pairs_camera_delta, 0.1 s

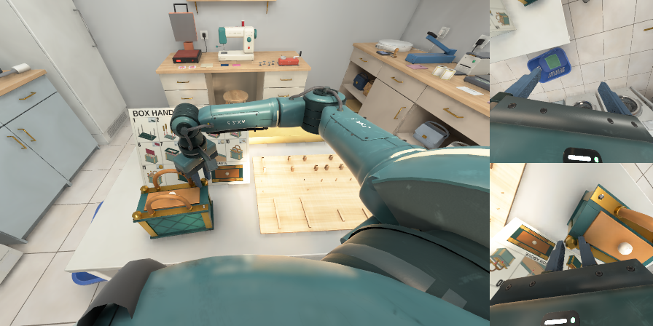R -129 51 543, 0 69 72, -61 57 -55, 27. L -547 15 195, 0 69 72, -39 66 -64, 110. Base. Head -29 46. Camera 576, 0 -70 -72

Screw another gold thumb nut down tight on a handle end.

R: rotation rx=+0.0 ry=-5.2 rz=-5.4 grip=-27 | L: position x=+0 y=+0 z=+0 | head pan=+0.1 tilt=+0.0
